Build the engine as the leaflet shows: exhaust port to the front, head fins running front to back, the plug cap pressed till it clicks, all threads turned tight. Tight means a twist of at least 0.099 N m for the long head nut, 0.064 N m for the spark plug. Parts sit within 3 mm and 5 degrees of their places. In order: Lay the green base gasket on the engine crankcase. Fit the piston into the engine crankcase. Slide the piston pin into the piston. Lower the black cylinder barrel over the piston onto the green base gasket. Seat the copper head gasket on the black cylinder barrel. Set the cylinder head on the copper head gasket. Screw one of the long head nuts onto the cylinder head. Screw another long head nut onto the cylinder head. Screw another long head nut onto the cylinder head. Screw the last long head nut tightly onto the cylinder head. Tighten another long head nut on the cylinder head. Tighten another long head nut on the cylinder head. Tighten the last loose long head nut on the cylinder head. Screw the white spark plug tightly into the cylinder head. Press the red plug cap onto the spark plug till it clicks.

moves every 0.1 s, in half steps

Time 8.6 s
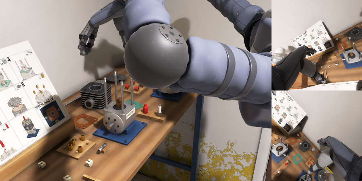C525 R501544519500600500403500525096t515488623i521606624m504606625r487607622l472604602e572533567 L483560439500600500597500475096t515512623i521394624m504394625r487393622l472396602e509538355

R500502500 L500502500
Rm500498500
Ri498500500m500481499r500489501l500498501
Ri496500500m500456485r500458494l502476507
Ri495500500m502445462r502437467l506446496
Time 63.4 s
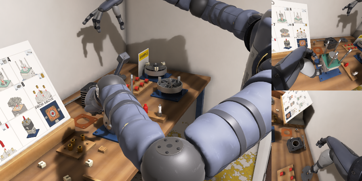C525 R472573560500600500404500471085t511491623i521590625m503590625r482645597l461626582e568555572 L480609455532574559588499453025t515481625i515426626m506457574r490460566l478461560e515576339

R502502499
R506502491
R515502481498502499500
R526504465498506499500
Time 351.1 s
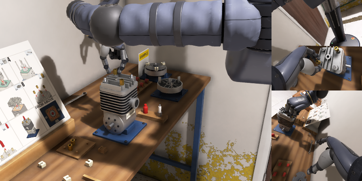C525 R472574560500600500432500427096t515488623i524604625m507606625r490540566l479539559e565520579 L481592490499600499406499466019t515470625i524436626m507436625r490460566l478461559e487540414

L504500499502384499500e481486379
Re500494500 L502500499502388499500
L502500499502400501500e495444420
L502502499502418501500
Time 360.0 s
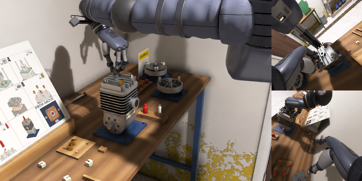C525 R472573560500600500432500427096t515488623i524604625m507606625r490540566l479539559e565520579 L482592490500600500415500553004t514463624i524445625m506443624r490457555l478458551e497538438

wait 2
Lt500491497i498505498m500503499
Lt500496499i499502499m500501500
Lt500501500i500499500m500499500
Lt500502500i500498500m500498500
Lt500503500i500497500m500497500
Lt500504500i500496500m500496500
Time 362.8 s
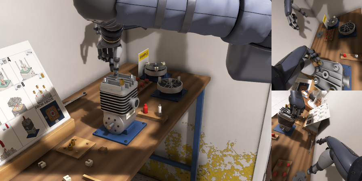C525 R473573560500600500432500427096t515488623i524604625m507606625r490540566l479539559e565520579 L483592490500600500527500404018t515470624i523436625m507437625r490460566l479460559e485520389

L500504500500430500500e494552500
L498502501500416500500
L499502502500406500500
L501500504499396502500
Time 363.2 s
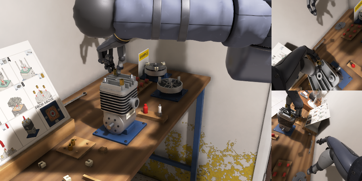C525 R472573560500600500432500427096t515488623i524604625m507606625r490540566l479539559e565520579 L482592489501600500579500438018t515470624i523436625m507437625r490460566l479460559e484529394

L501502502499388502500e508506595
L501502502500384500500
L502502501498384499500e523514608
L500504500498384499500
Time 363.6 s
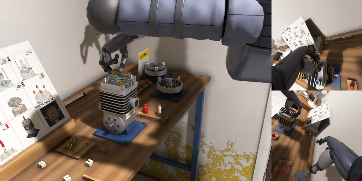C525 R472574560500600500432500427096t515488623i524604625m507606625r490540566l479539559e565520579 L482592490500600501598500519018t515470624i523436625m507437625r490460566l479460559e487532414

L499502502498384499500e531524591
L502504501498384499500e535510586
L504502501498396499500e532480573
L502502501498436499500
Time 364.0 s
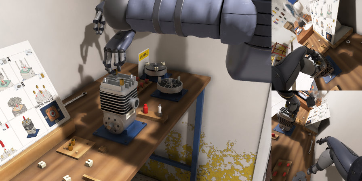C525 R472574560500600500432500427096t515488623i524604625m507606625r490540566l479539559e565520579 L483592490500600500556500583018t515470624i523436625m507437625r490460566l479460559e494534432

hold
Le501490504
hold
hold
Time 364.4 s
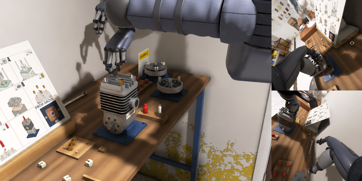C525 R472573560500600500432500427096t515488623i524604625m507606625r490540566l479539559e565520579 L483592490500600500553500585018t515470624i523436625m507437625r490460566l479460559e495533434

hold
L500502500
Lt500496500i500504500m500504500
hold
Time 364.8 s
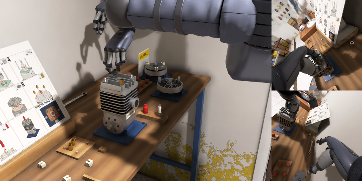C525 R472573560500600500432500427096t515488623i524604625m507606625r490540566l479539559e565520579 L483592490500600500553500585015t515468624i523438625m507439625r490460566l479460559e495533434

Lt500496500i500504500m500504500
Lt500496500i500504500m500504500
Lt500501500i500504500m500504500
Li500504500m500499500
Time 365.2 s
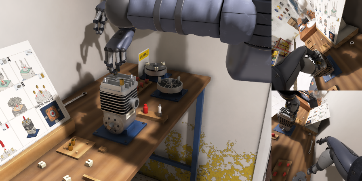C525 R472573560500600500432500427096t515488623i524604625m507606625r490540566l479539559e565520579 L483592490500600500553500585009t515467625i523443625m507442625r490460566l479460559e495533434

Li500505500
Lt500497500i500501500m500501500
Lt501492498i499502499m499504499r500500499l500500499
Lt501491498m499505499r500500497l500500497
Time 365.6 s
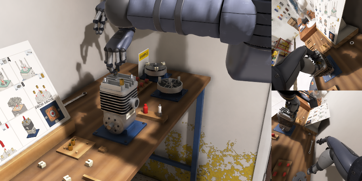C525 R472573560500600500432500427096t515488623i524604625m507606625r490540566l479539559e565520579 L483592490500600500553500585008t515465624i523444626m506442625r490460565l478460559e495533434

L500502500500526500500t500494498
L501502498500570500500t500494498i500504498r500500497e478486457
L501502496500602500500t500493498i499505498m500504498r500500497l501499498e468494433
L501502498500614500500t500491497l501499498
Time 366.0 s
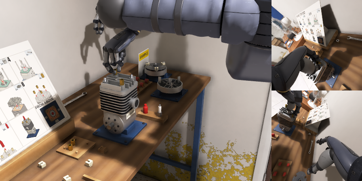C525 R472573560500600500432500427096t515488623i524604625m507606625r490540566l479539559e565520579 L483592490500600499590500544007t516465624i523444625m506443625r490460561l479460555e491532426

L501502498500616500500t500490497i499505498m500504498r500500497l501499498
L501502496500614500500t500489496m500505498r500499497l500499498e472486397
L499502496501614498500t500488496i499506498l500500498
L499502498501614498500r500499498l500500498
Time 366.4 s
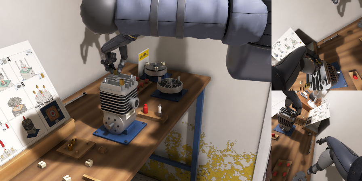C525 R472573560500600500432500427096t515488623i524604625m507606625r490540566l479539559e565520579 L483592490500600499592499461006t516464624i524444625m506443625r490459558l478459553e485530406

L499502496502610501500t499489497r500499498l500499498e494486407
L499502496502602501500
L497502497501592498500
L496502499501582498500m500506497r500499499
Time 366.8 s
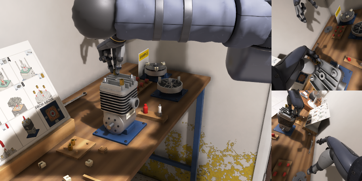C525 R472573560500600500432500427096t515488623i524604625m507606625r490540566l479539559e565520579 L483592490499600499542499409006t516464624i524443625m506443625r490458556l478458551e484529390

L496502499502572499500
L496502499502568499500
L496502499501566498500
L496502499501568498500
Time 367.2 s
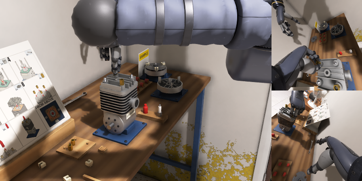C525 R472573560500600500432500427096t515488623i524604625m507606625r490540566l479539559e565520579 L483592490499600500492500400006t516464624i524444625m506443625r490458556l478458551e484531387

L496502499501570498500
L496502501501574498500
L496502501498588499500
L496502501498600499500t498490496r499499500
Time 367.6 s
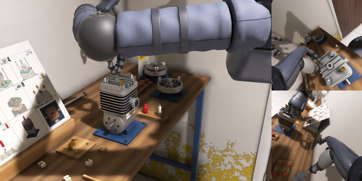C525 R472573560500600500432500427096t515488623i524604625m507606625r490540566l479539559e565520579 L482592490499600500436499423006t516464624i524443625m506443625r490458556l478458551e485541395

L496502501499608498500
L497502503499614498500e521492622
L497502503501616498500
L497502503498616499500
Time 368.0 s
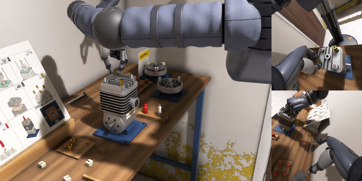C525 R472573560500600500432500427096t515488623i524604625m507606625r490540566l479539559e565520579 L482593490500600501400500496006t515464624i524443625m506442625r489457556l478458551e489542419

L499502502498614499500e550478623
L499502502498604499500
L499500502498564499500e531478556
hold
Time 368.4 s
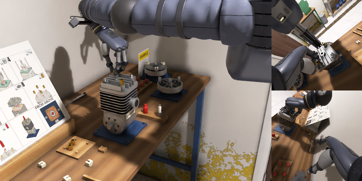C525 R473574560500600500432500427096t515488623i524604625m507606625r490540566l479539559e565520579 L482593490501600501416500554006t515464624i524443625m506442625r489457556l478458551e497538438

hold
hold
hold
hold
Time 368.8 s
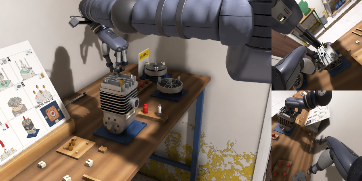C525 R472573560500600500432500427096t515488623i524604625m507606625r490540566l479539559e565520579 L482592490500600500416500554006t515464624i524444625m506442625r489457556l478458551e498538438

hold
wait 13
Lm500508497
hold
hold
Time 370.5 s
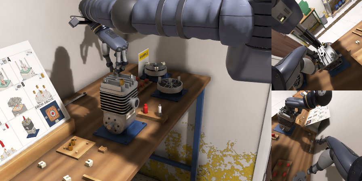C525 R472573560500600500432500427096t515488623i524604625m507606625r490540566l479539559e565520579 L482592490501600500415500553006t515464624i524444625m507442625r489457556l478458551e498538439

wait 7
Lt499495499i499503499m499504498
Lt500499500i500501500m500501500
Lt500501500i500499500m500499500
Lt500502500i500497500m501497500
Lt500504500i500496500m500496500
hold
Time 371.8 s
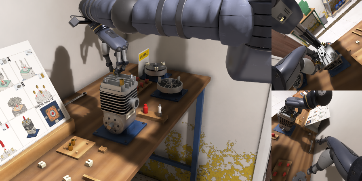C525 R472573560500600500432500427096t515488623i524604625m507606625r490540566l479539559e565520579 L482592490500600500415500553012t515467624i524440626m507439626r489457556l478458551e498538439

Lt500501500i500497500m500497500
Lt500501500r500500503l500500503
Li500498500m500499500r500501504l501502505
Lr500502507l501503506
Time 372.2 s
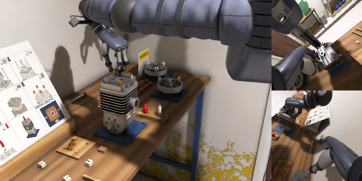C525 R472573560500600500432500427096t515488623i524604625m507606625r490540566l479539559e565520579 L482592490500600500415500553017t515469624i524437626m507436626r490458559l478458554e498538439

L500504500500480500500m499500500l500501503
L500504500499434502500r500500503l500500502
L499502498500400500500r500500502l500500502e454508409
L497500495502386501500r500500502
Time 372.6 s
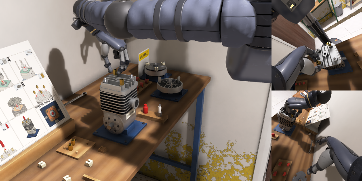C525 R472574560500600500432500427096t515488623i524604625m507606625r490540566l479539559e565520579 L482593491499600500401499515018t515469624i524437626m506436626r490459564l478460558e492540429

L499500496502384501500l501501502e456506372
L501500496501384498500r500501501e466496371
L502500499502386499500
L502500499502388501500
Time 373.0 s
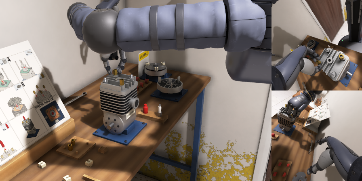C525 R472574560500600500432500427096t515488623i524604625m507606625r490540566l479539559e565520579 L482593490499600499424499435018t515469624i524437626m506436626r490460566l479461560e485540403

Re500496500 L502500501502394501500e494450414
L502500499502410499500
L502500499502424499500e502434463
L502502501502432501500
